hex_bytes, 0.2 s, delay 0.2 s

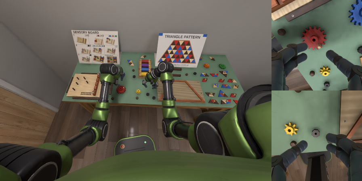R 111 720 435, 0 100 0, 100 0 -5, 36, tips 0 -27 146, 12 26 146, -12 26 146. L -129 719 478, -1 100 0, 52 0 85, 36, tips 0 27 145, 12 -26 147, -12 -26 147. Base. Camera 840, 0 88 48, 100 0 0

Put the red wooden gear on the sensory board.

800800800800800800B7D8008008008008008008008008007E97D89447FA7F4800B60800800800800800800800800800800800800
